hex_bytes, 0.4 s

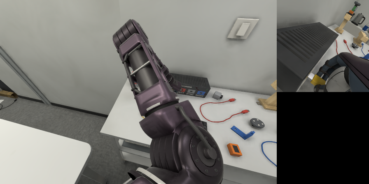R 221 477 493, 6 97 22, 99 -3 -14, 12, tips 11 25 105, 20 50 105, 5 50 105, -9 36 47, -18 35 43. Base. Head -54 45. Camera 523, 0 70 71, 100 0 0

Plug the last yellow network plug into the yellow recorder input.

8047F47F97F07E7834FFF80F82D7E67FB7EA7FC7FF7F07F3800800800800800800800800800800800
